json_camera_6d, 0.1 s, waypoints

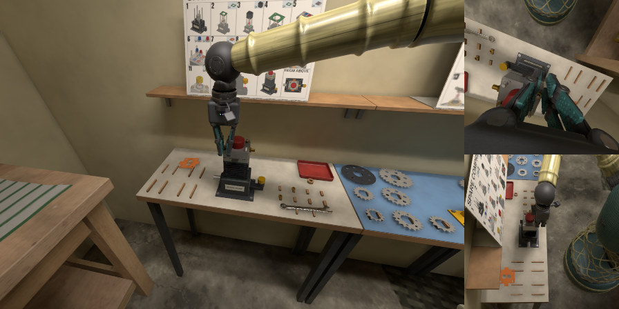R -22 -23 538, -1 82 57, -100 -7 7, 12. Camera 509, 0 -82 -57
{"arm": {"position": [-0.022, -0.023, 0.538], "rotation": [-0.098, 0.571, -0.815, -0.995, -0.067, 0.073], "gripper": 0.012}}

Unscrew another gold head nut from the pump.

{"arm": {"position": [-0.022, -0.022, 0.539], "rotation": [-0.133, 0.568, -0.812, -0.991, -0.087, 0.101], "gripper": 0.022}}
